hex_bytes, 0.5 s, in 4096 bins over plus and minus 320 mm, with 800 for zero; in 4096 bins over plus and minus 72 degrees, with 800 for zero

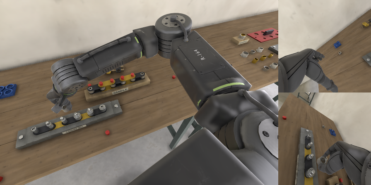R -270 417 264, 1 100 0, -95 1 31, 11, tips 12 23 104, 13 57 105, 5 37 55, -9 35 48, -18 34 44. L -565 216 61, 0 100 0, 54 0 -84, 81, tips 13 10 103, 18 -89 104, 3 -90 105, -11 -90 102, -24 -88 86. Base. Head -33 51. Camera 518, 0 78 62, 100 0 0

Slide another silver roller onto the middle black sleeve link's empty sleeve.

86D83F84B7FB8027F7FFF8078047FD8008008008008008008008008008008008008038007FF800800800000800800800800800800800800800800800800800800800800800800800800
